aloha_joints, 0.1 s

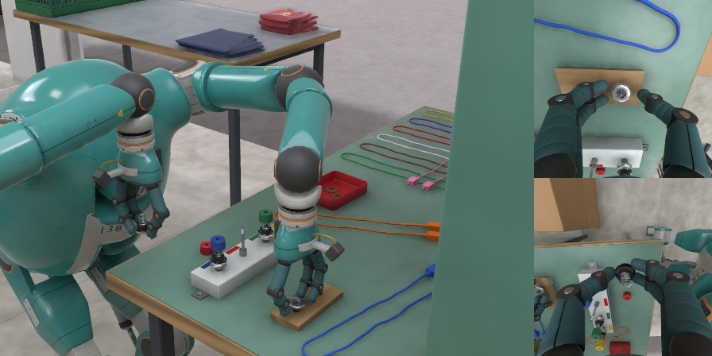R joints 126 70 -62 133 115 -96 -87, 350 -126 124, 1 0 -100, -100 -2 -1, 21, tips 0 -19 145, 12 19 146, -12 20 146. L joints 133 31 -94 62 -71 82 -32, 601 -20 36, 1 0 -100, 1 -100 0, 40, tips 0 29 145, 12 -28 147, -12 -28 147. Torso joints 325. Base. Camera 1192 -771 704, -60 68 -42, 75 66 0
[2.324, 0.537, -1.643, 1.079, -1.233, 1.437, -0.562, 0.32, 0.000, 0.029, 0.145, 0.012, -0.028, 0.147, -0.012, -0.028, 0.147, 2.197, 1.220, -1.076, 2.324, 2.004, -1.672, -1.510, 0.16, 0.000, -0.019, 0.145, 0.012, 0.019, 0.146, -0.012, 0.020, 0.146, 0.325, 0.000, 0.000, 0.000]

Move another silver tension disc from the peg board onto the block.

[2.321, 0.536, -1.641, 1.078, -1.231, 1.437, -0.564, 0.22, 0.000, 0.022, 0.145, 0.012, -0.020, 0.147, -0.012, -0.020, 0.147, 2.197, 1.220, -1.076, 2.324, 2.004, -1.672, -1.510, 0.05, 0.000, -0.008, 0.141, 0.012, 0.010, 0.143, -0.012, 0.011, 0.143, 0.325, 0.000, 0.000, 0.000]
